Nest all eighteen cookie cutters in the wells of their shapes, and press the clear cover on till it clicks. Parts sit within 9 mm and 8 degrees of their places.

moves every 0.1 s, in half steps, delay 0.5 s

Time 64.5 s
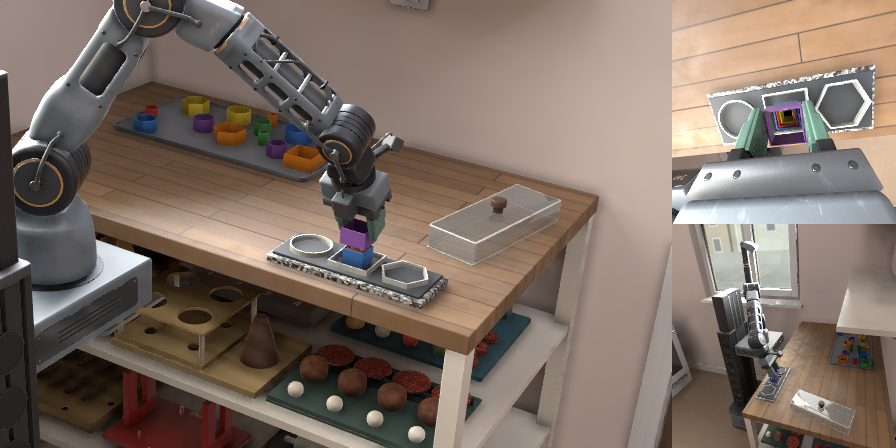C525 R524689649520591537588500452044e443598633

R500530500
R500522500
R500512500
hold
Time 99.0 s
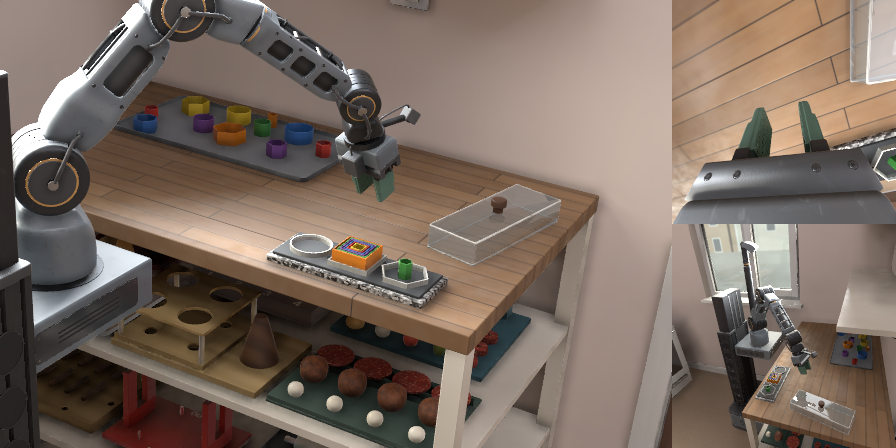C525 R531690693524593527576499435036e449604651

R474500606503482497500
R472500606504484499500
R472500606504484499500
R472500606502482500500
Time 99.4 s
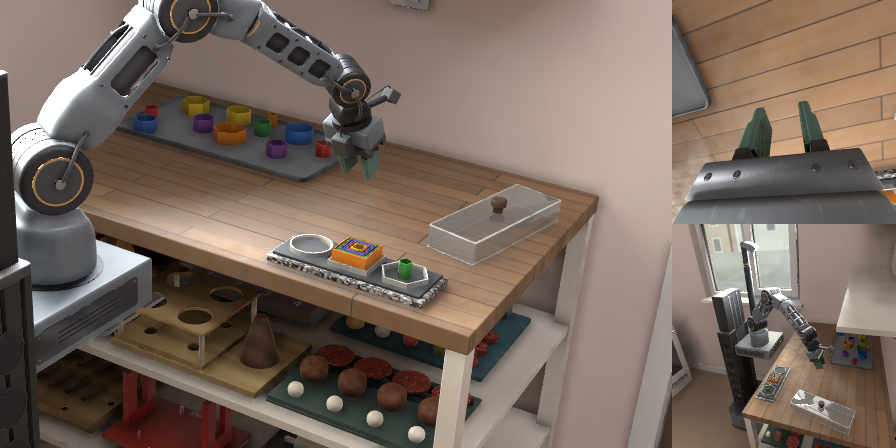C525 R525690716521593531583500445036e448607660

R474500606502482500500
R475500608504482499500
R475502600504484499500
R478508585504488499500
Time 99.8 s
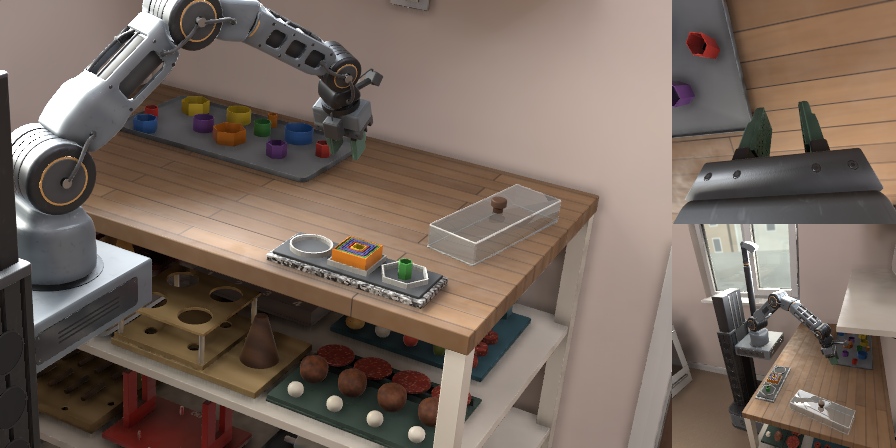C525 R519690739517592536589500455036e449613670

R483514563502490500500
R491518543502492500500
R495514524
R498508511
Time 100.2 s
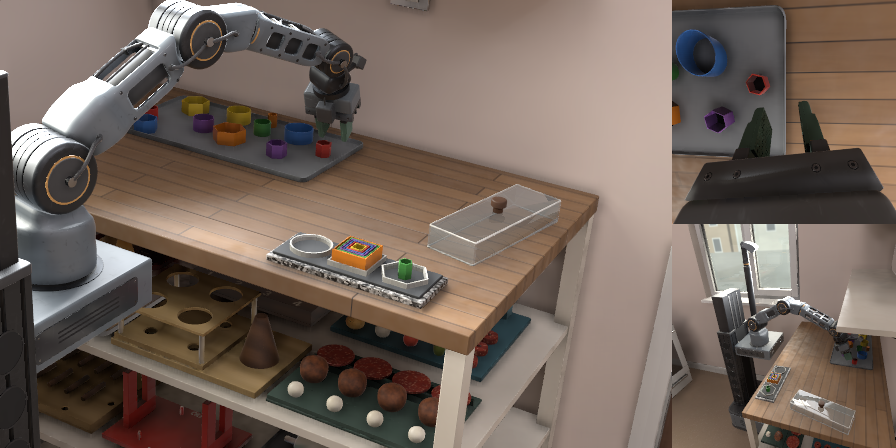C525 R513690762513591539595500468036e450624681

hold
hold
hold
hold
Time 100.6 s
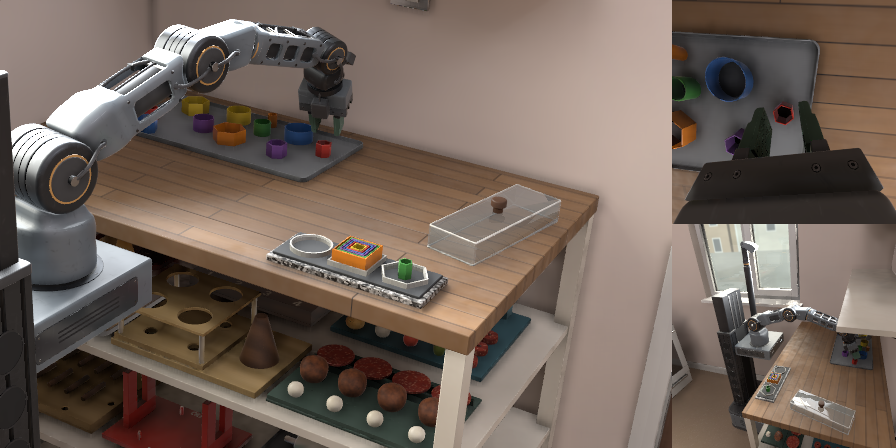C525 R510693774511591541597500474036e450637690

R498512500500496500500
R497524503500492498500
R498536502
R500536500500498500495
R500528498
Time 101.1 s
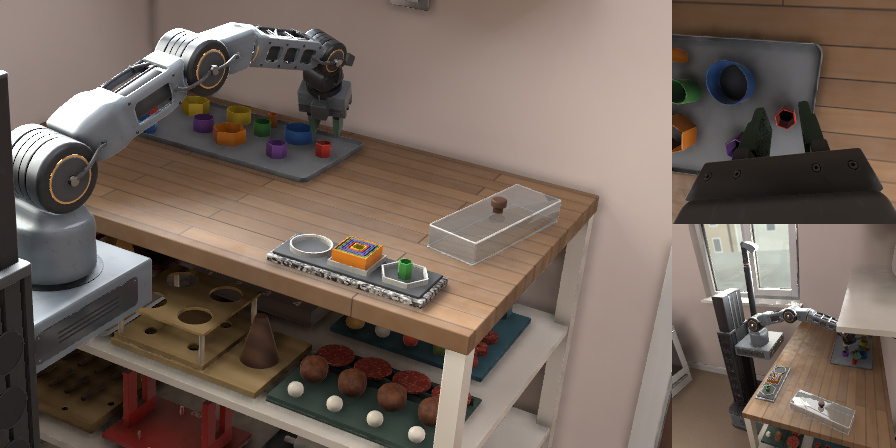C525 R510693775511591541597500474036e450638690

R500514498500500500495
hold
R500500500500500500495
hold
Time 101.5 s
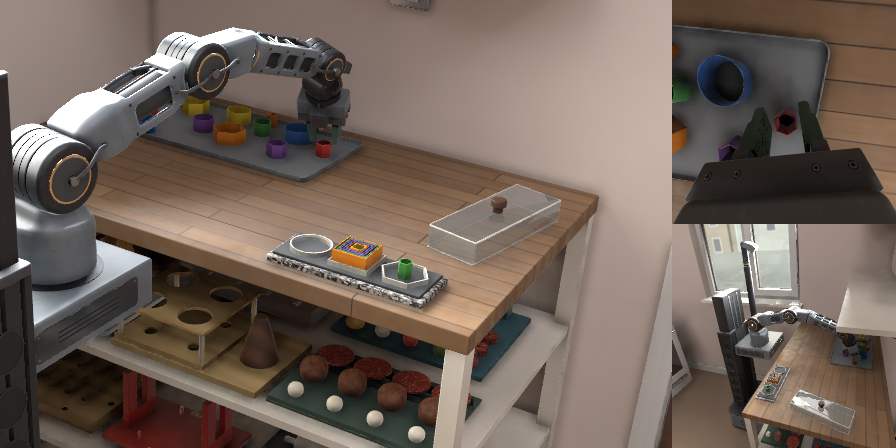C525 R510699775510591541597500478036e451640691

R500500500500500500495
hold
R500500500500500500495
hold
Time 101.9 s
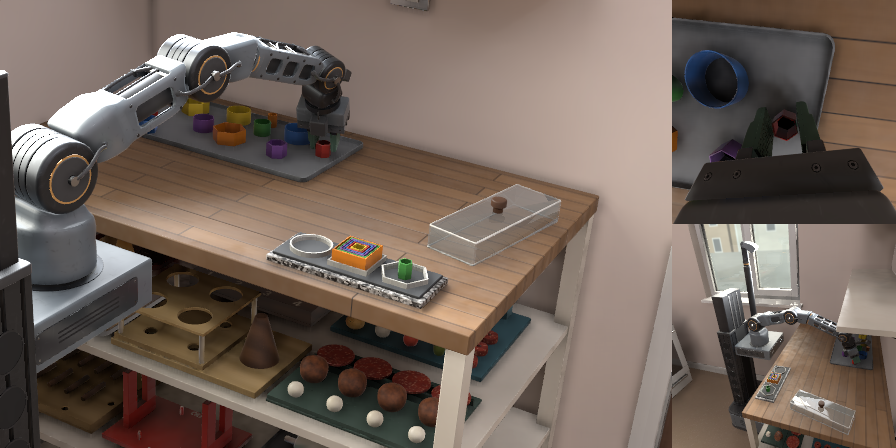C525 R510702775510591541598500478028e451641691

hold
R500478500
R502458500
R504448489500502500500
R507452474500504500500
R514456450500508500500
R519462428500512500500
R523470409498516500500
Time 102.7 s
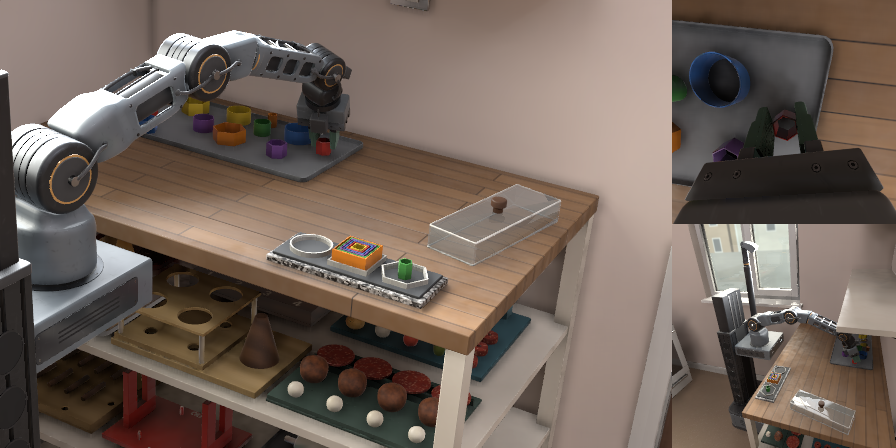C525 R510699775510591541598500478028e451641691

R525476398498518500500
R528486394500518500500
R528496394500518500500
R528500394498518500500
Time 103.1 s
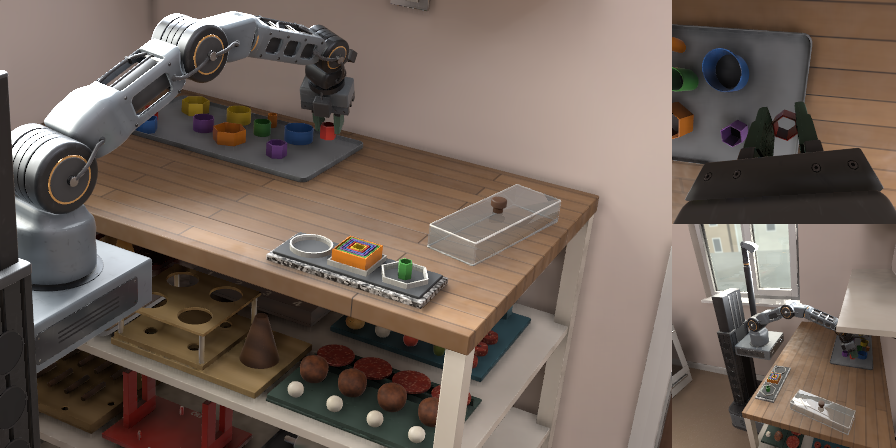C525 R512689767512590541596500474028e450631687

R527500392498518500500
R527500392500518500500
R527500392500518500500
R528500394498518500500
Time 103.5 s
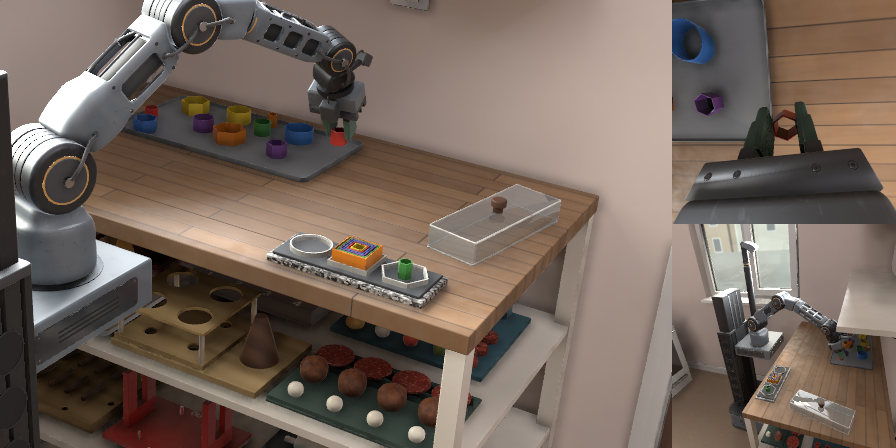C525 R517685746517590540592500461028e448616675

R528500394498518500500
R528500394500518502500
R528500394500518500500
R528500394498518500500
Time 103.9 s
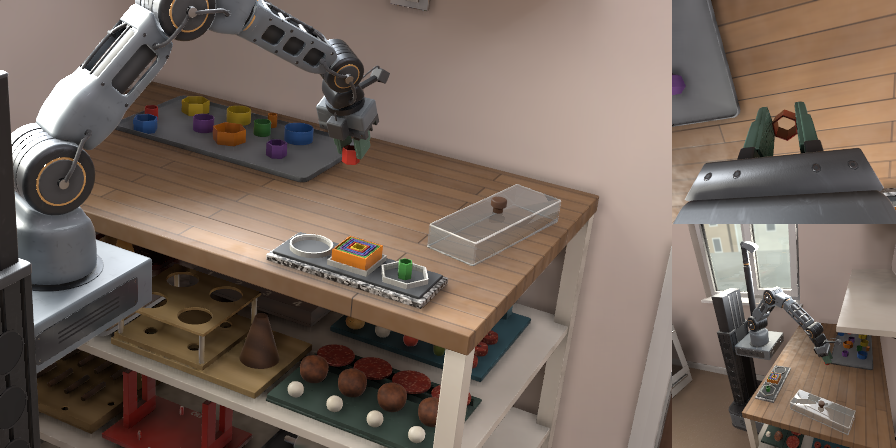C525 R523685723522590537586500449028e447608664

R528500394498518500500
R527500392500518500500
R527500392500518500500
R525500392498518500500
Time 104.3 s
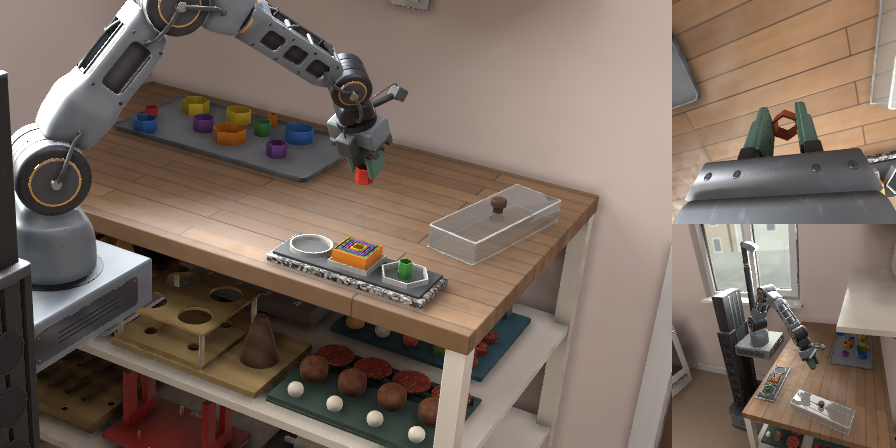C525 R529685700526590534579501438028e446603654

R528500394498518500500
R528500394500518500500
R528502396500518500500
R523504409500516500500
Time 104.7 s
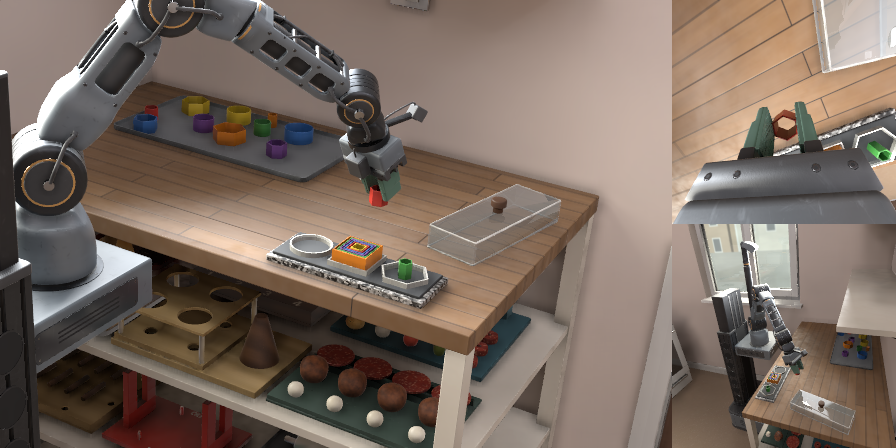C525 R535685677530590530570500429028e446601645

R518508424500514500500
R513512448498510500500
R509516467498506500500
R505512485
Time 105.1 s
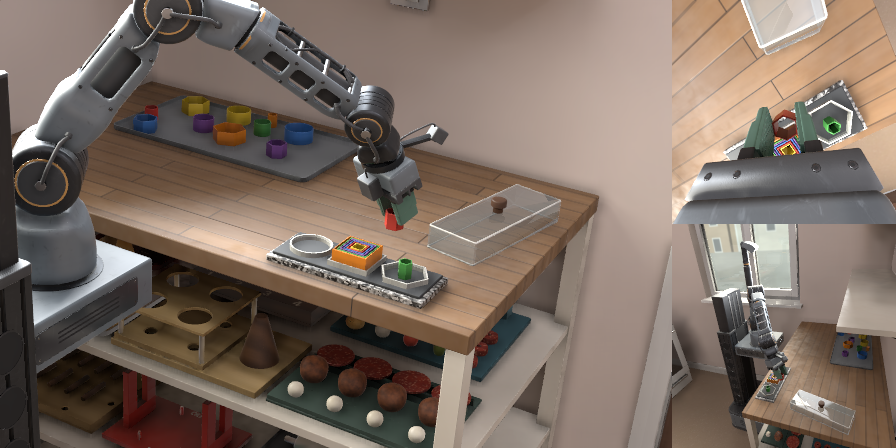C525 R540685654534591526560501420028e448601638

R503504493
R500500498
hold
hold
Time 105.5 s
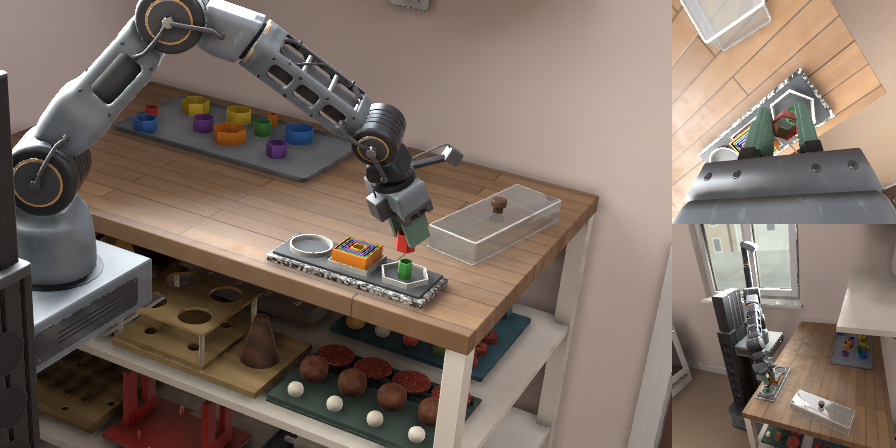C525 R544687639535591522553500415028e451603632

hold
R500508502
R498516500500498498500
R498524500
R498530500
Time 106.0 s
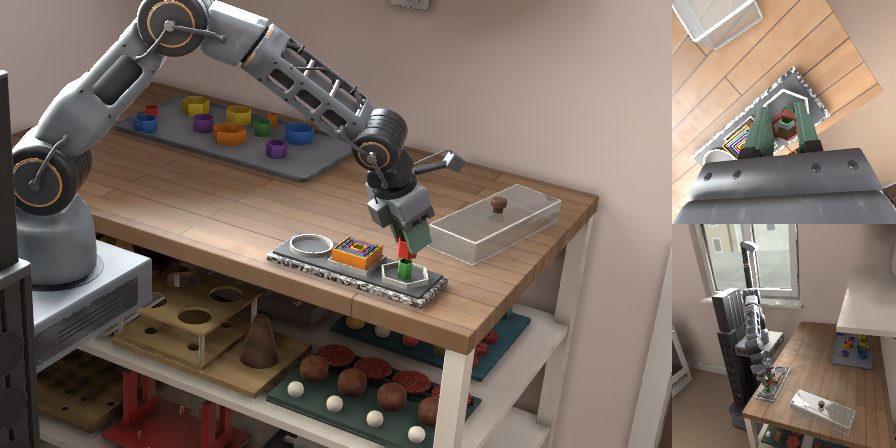C525 R544688638536591522552500415028e452604631

R500534500
R500532500
R500522500
R500510500
hold
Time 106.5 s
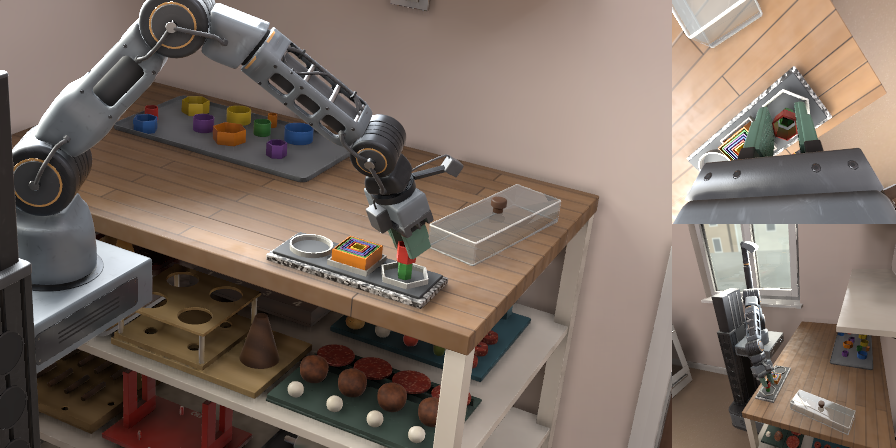C525 R544691638536591522553500415028e452604631

hold
hold
R500500500500498500510
R500500500500498500508
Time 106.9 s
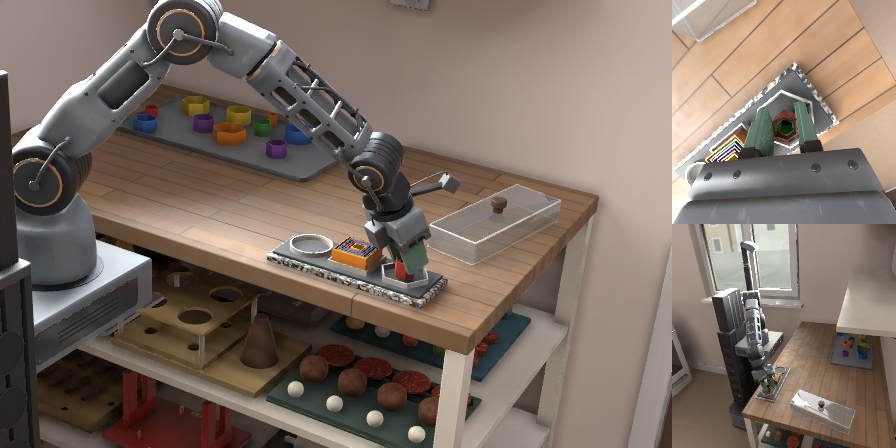C525 R544698638536591522553500415028e455606631

hold
hold
hold
hold
R500490500
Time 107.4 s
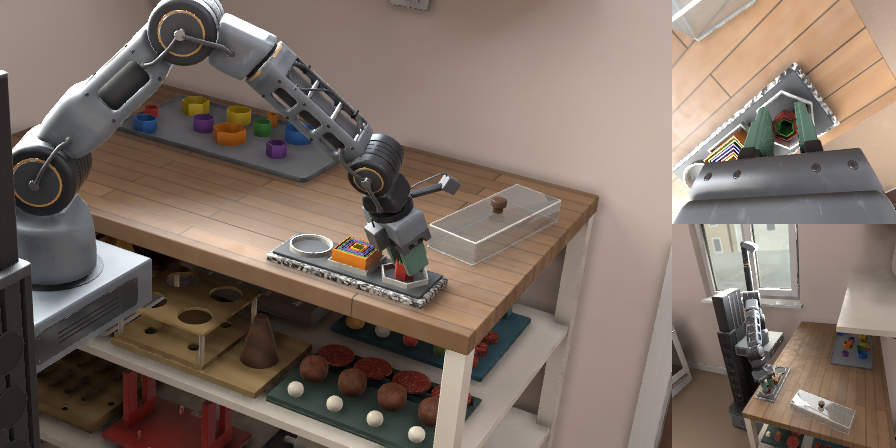C525 R544698638536591522553500416028e455607631

R500468500
R497458507500500500508
R494464518500498502500
R483480536498496502500
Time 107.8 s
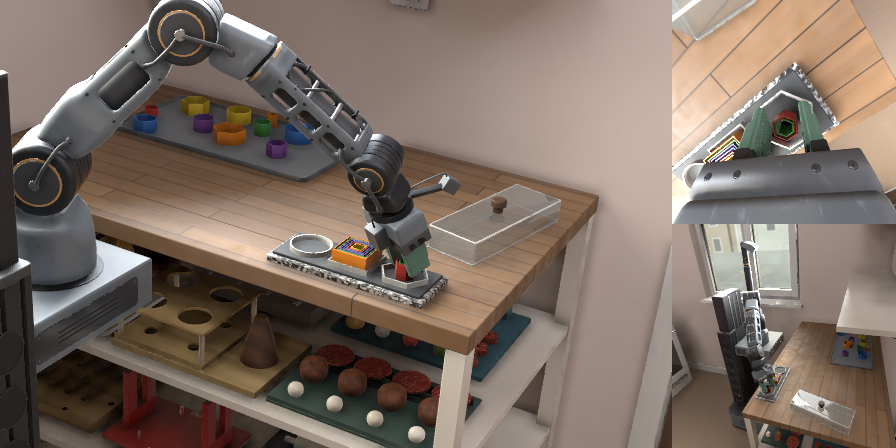C525 R544698638536591522554500416036e455607631

R474490559497492503500
R464498580497490505500
R459500595495488507500
R455500602495486507500
